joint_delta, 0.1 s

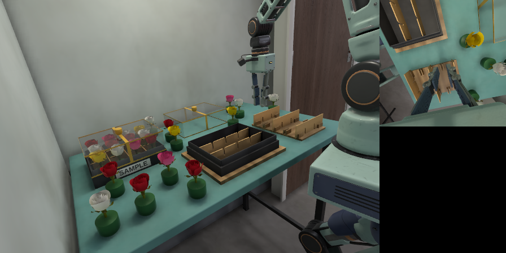R joints 25 14 3 113 0 54 -103, 415 -162 130, 0 1 -100, 99 -16 0, 24. Torso joints 294. Base. Camera -42 590 371, 73 -58 -35, -66 -75 -12

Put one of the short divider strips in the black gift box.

R535545485441500510450500
